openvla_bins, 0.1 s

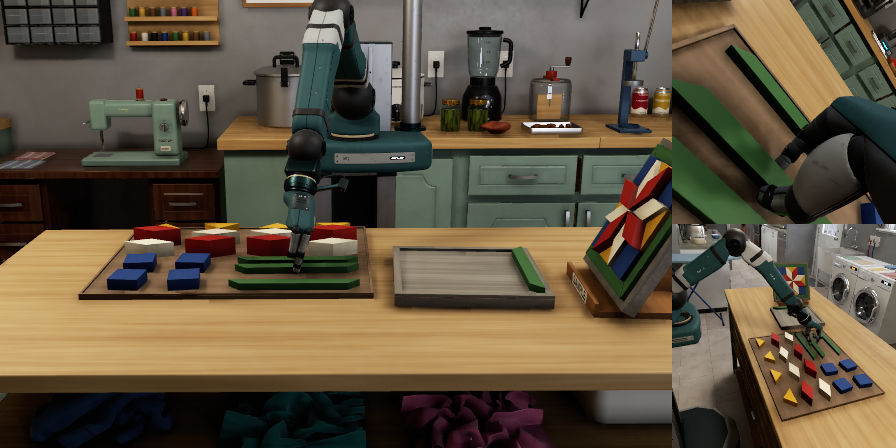R -76 77 1492, -15 95 27, 0 27 -96, 8, tips 16 31 124, 16 64 125, 7 44 69. Base. Camera 506, -1 -96 -27

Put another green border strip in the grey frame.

128 127 128 128 128 128 0 128 128 128 128 127 127 128 128 127 128 128 128
